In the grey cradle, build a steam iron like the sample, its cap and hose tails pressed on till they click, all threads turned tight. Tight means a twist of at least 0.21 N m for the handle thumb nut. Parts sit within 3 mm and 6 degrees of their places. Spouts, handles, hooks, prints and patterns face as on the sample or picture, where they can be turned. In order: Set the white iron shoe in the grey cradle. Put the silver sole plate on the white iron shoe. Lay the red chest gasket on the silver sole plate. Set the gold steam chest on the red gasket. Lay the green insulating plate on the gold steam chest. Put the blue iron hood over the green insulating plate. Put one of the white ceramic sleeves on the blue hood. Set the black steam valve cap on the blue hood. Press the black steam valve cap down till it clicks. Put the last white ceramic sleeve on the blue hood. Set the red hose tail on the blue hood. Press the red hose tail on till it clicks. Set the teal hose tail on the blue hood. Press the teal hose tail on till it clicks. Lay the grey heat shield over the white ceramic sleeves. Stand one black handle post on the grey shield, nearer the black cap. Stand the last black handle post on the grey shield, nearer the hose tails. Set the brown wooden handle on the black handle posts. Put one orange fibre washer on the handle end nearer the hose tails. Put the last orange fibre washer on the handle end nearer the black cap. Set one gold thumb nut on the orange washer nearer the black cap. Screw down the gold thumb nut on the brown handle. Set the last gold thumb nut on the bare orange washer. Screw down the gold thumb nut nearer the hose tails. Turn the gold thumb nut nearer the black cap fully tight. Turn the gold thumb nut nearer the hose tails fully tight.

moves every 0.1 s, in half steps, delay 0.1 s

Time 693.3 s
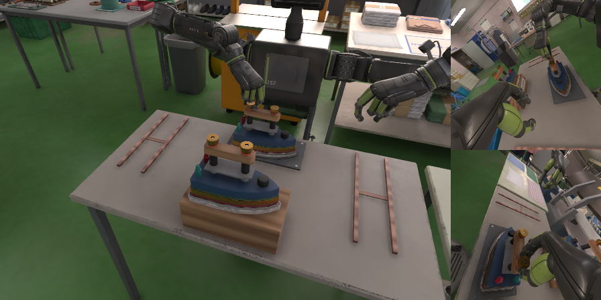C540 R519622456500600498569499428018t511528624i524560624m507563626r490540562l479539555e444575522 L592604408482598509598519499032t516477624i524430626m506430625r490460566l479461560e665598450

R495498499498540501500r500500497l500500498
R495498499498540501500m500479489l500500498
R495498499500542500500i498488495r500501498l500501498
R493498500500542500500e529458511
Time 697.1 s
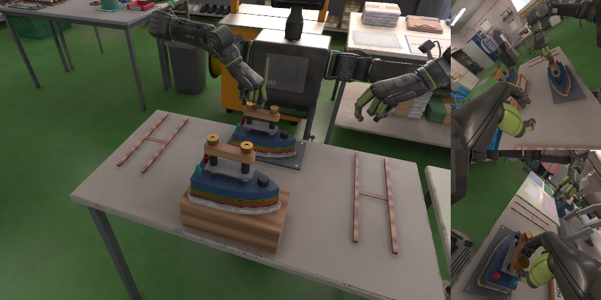C540 R519622455500600498588499452032t515523624i524570625m506570625r490540566l479540560e442580517 L592604408482598509598519499032t516477624i524430626m506430625r490460566l479461560e665598450

Rt500504500i500495500m500495500
Rt500499500i500495500m500495500
R499498503500502500500i500495500m500495500
Ri500494500m500495500
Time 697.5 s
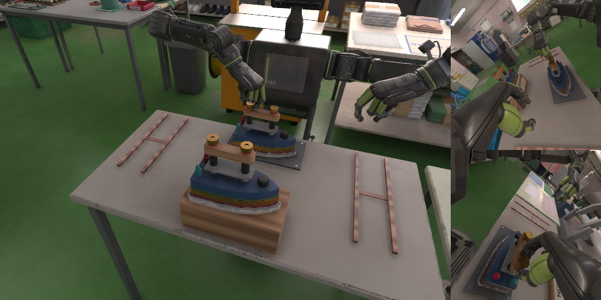C540 R519622455500600498588499452023t515525624i524564626m506564626r490540566l479540560e442580517 L591604408482598509598519499032t516477624i524430626m506430625r490460566l479461560e665598450

Rt501508499i499496499m500497499
Rt502522494i498491496m499491495r500500498l500500498
Rt504535487i497485493m499485492r500500497
R498498504500504500500t504536485i497482493m499483491l501500497
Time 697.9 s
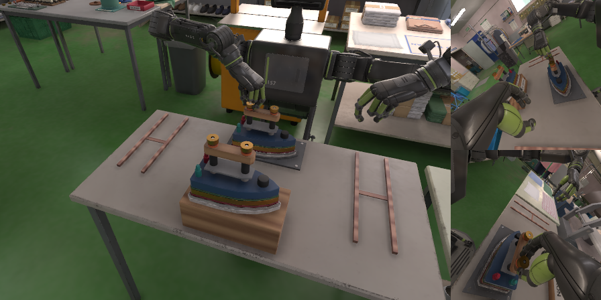C540 R519622455500600498587499451019t514527624i524562625m506562625r490540565l479540559e443580517 L592604408482598509598519499032t516477624i524430626m506430625r490460566l479461560e665598450

R499498503500518500500t505535485i497481492m499482491r500500497
R499498503498532501500r500500497l501501498
R499498503498538501500t507535485r500500497l500500498
R498498501500540500500i497482493r500500497l500500498e511466523
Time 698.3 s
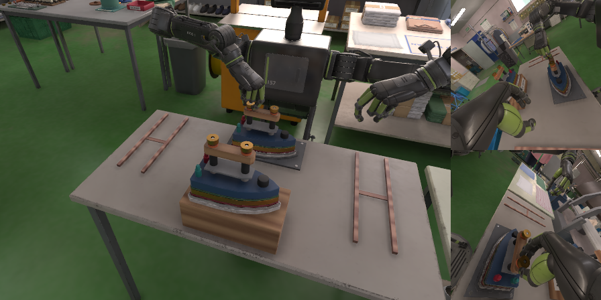C540 R519622455500600498578499438017t511529624i524561625m506562625r490540561l479540556e443578519 L592604408482598509598519499032t516477624i524430626m506430625r490460566l479461560e665598450

R496498500500540500500
R496498500500540500500t513535485m499481491r500501497l500501498
R496498500500540500500
R496498500498540501500t515536485i495485494m499479490l500501498
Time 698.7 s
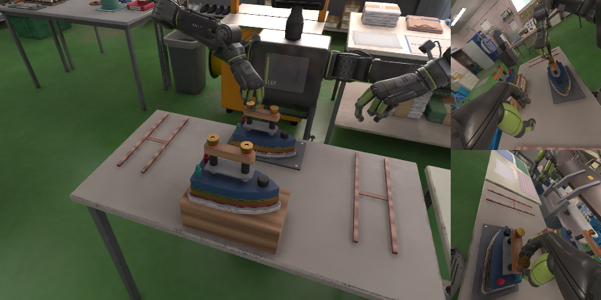C540 R519622455500600498558499418017t508529623i525558624m507563626r490540558l479540553e445571524 L592604408481598509598519499032t516477624i524430626m506430625r490460566l479461560e665598450

R493498500498540501500
R493498500500542500500t513535484i496486494m496477488r499501499l500501498e529460511
R493498500500542500500
R491498501501538502500t516535484r499501499
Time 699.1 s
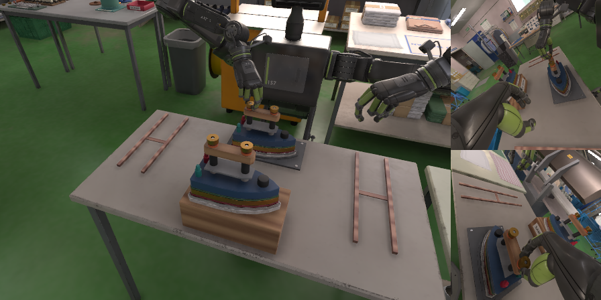C540 R520622456500600498532498405016t508529623i524558624m511564626r490541557l478542551e450564526 L592604408481598509598519499032t516477624i524430626m506430625r490460566l479461560e665598450

R490498499501526502500
Rt519535484m495474486r500502499
hold
hold
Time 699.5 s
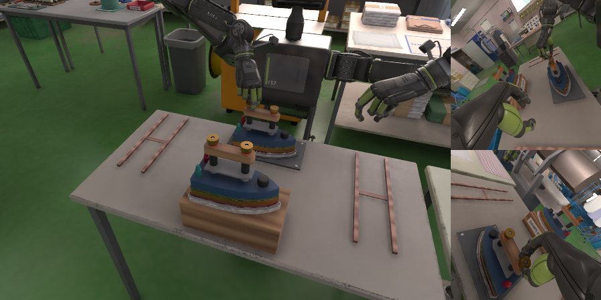C540 R520622456500600498519498402016t508530623i525557624m507564626r490543556l478542551e454559526 L592604408481598509598519499032t516477624i524430626m506430625r490460566l479461560e665598450

Rt516527490i497490496m499482492
Rt506509498i499496499m500494498r500499500
Rt500499500i500501500m501501500
Rt500497500i499503500m501503500
Rt500495500i500505500m501505500
Rt504493501i499509500m500507500r500498503l501498502
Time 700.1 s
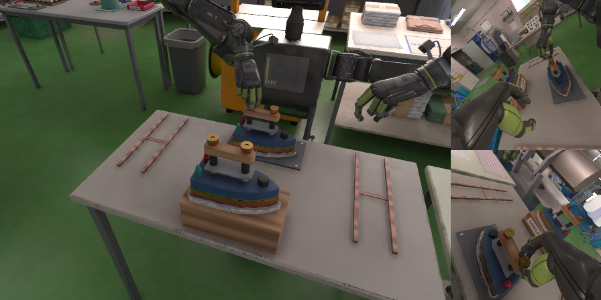C540 R520622456500600498519498402020t508528623i526561625m506566626r490542556l478542550e454559527 L592604408482598509598519499032t516477624i524430626m506430625r490460566l479461560e665598450

Rt505495501i499510500m500504500r500498506l501498505
Rt505498501i498508500r500499505l500499504
Rt503501500i498502500r500500503l499501504
Rt502501500m500499499r500500502l500499504
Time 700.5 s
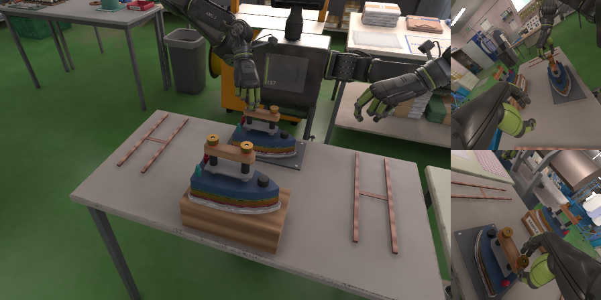C540 R519622455500600498518498402034t513522624i525571625m507571626r490540561l479540554e455559526 L591604408482598509598519499032t516477624i524430626m506430625r490460566l479461560e665598450

Rr500500502l501499504
Rr500500502
Rr500500502
Rr500500502l500500501
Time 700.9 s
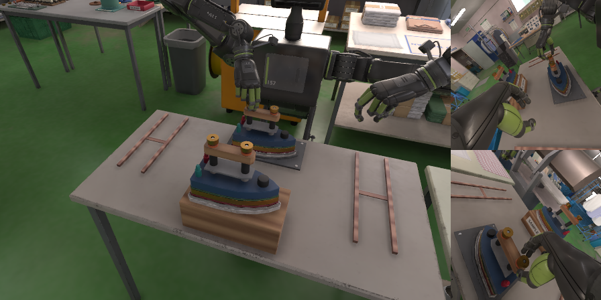C540 R519622455500600498518498402032t514523624i523571625m507570625r490540564l479539559e455559526 L592604408482598509598519499032t516477624i524430626m506430625r490460566l479461560e665598450

Rr500500502
R499498503500494500500
R501498502500466500500
R499498503500436500500e455554494
R497500502499424498500
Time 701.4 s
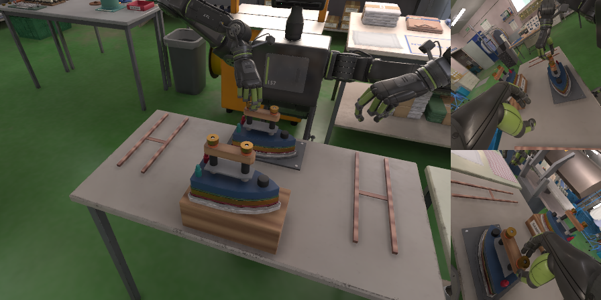C540 R519622455499600498534499406032t514523624i523571625m507570625r490540566l478539560e452561526 L592604408481598509598519499032t516477624i524430626m506430625r490460566l479461560e665598450

R498500501499420498500
R498498501500420500500
R498498501500426500500e484550461
R501498502500452500500
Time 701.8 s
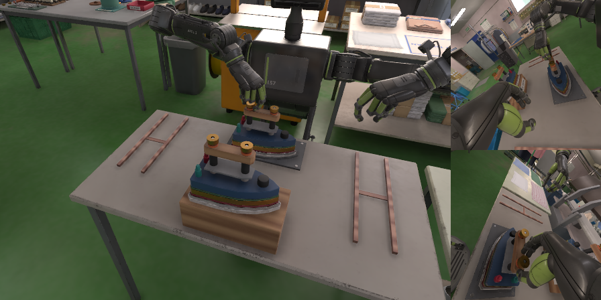C540 R519622455500600499580499440032t514523624i523571625m507570625r490540566l478539560e443576521 L591604408482598509598519499032t516477624i524430626m506430625r490460566l479461560e665598450

R501498502
hold
hold
Rt501504500i500496500m500496500
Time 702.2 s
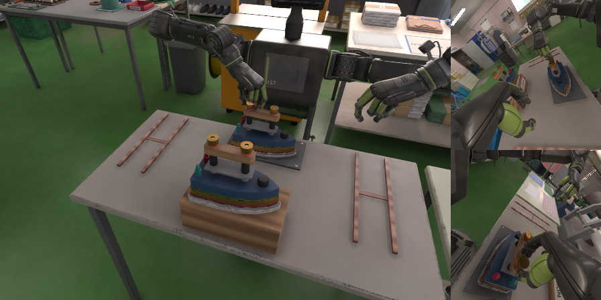C540 R519622455500600499588499452032t514523624i523571625m507570625r490540566l478539560e443579517 L592604408482598509598519499032t516477624i524430626m506430625r490460566l479461560e666598450

hold
Rt500504500i500496500m500496500
Rt500499500i500496500m500496500
R499498503498502501500i500496500m500496500
